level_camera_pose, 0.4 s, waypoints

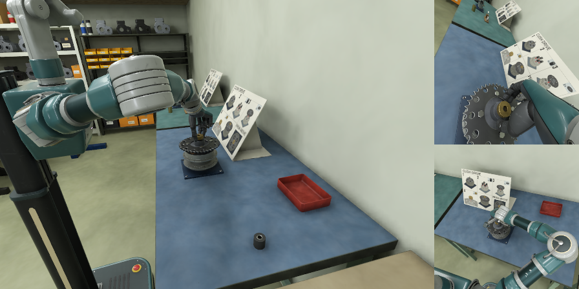R -83 332 830, 0 100 1, 34 -1 94, 44, tips 14 17 124, 24 76 125, 7 76 125, -10 41 62, -21 39 57. Base. Camera 480, -1 41 91, 100 3 0
R479583458500600501534499594044t500500500i500500500m500500500r500500500l500500500 B500500500

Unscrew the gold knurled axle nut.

R479583458500600500586500551043r500500503l500500502
